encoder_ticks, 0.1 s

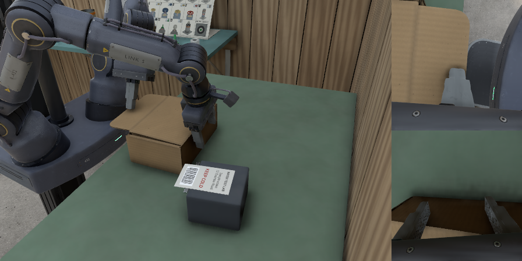R joints -26 49 -1 71 -1 63 19, 527 56 67, -4 30 -95, 12 -94 -31, 76. L joints 1 5 33 127 -1 43 -51, 297 27 105, 5 -42 -91, -99 -12 0, 0. Torso joints 388. Base. Camera 892 -554 525, -46 71 -54, 85 52 -4
1751,2603,2036,2857,2042,2766,2259,76,2055,2107,2425,3494,2041,2540,1469,0,388,0,0,2048

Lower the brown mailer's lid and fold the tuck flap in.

1750,2595,2036,2871,2042,2760,2259,76,2053,2112,2422,3507,2025,2513,1475,0,388,0,0,2048
